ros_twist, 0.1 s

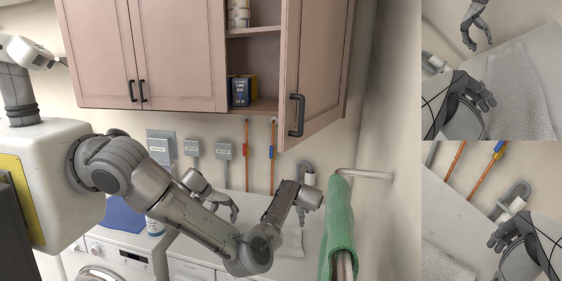R 659 -593 88, 20 2 -98, 97 11 20, 55, tips 13 15 134, 25 86 135, 7 86 135, -11 87 132. L 543 -300 83, 3 -3 -100, -51 86 -4, 56, tips 13 -14 134, 25 -86 135, 7 -86 135, -11 -87 131. Camera -328 -644 754, 87 38 -32, 39 -92 -5

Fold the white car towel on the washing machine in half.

right_twist: {linear: {x: 0.003, y: -0.008, z: 0.016}, angular: {x: -0.01, y: 0.17, z: 0.03}}
right_gripper: {position: 0.055}
right_thumb: {thumb_x: 0.000, thumb_y: 0.000, thumb_z: 0.000}
right_index: {index_x: 0.000, index_y: 0.000, index_z: 0.000}
right_middle: {middle_x: 0.000, middle_y: 0.000, middle_z: 0.000}
right_ring: {ring_x: 0.000, ring_y: 0.000, ring_z: 0.000}
left_twist: {linear: {x: -0.067, y: -0.006, z: 0.003}, angular: {x: -0.02, y: 0.01, z: -0.73}}
left_gripper: {position: 0.056}
left_thumb: {thumb_x: 0.000, thumb_y: 0.000, thumb_z: 0.000}
left_index: {index_x: 0.000, index_y: 0.000, index_z: 0.000}
left_middle: {middle_x: 0.000, middle_y: 0.000, middle_z: 0.000}
left_ring: {ring_x: 0.000, ring_y: 0.000, ring_z: 0.000}
